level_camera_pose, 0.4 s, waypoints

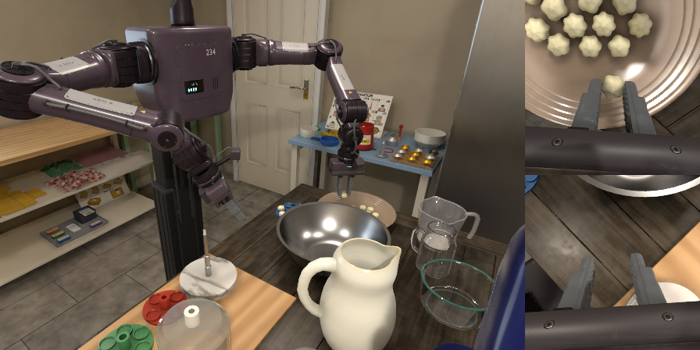R -63 464 756, 51 85 13, 25 0 -97, 35. L 285 556 1038, 1 100 0, -100 1 -7, 21. Base. Camera 618, 0 43 90, 100 0 0
R484616439551585513525500403035 L571639509501600500400501493021 B500500500

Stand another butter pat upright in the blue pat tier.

L535640510500600500400500493020
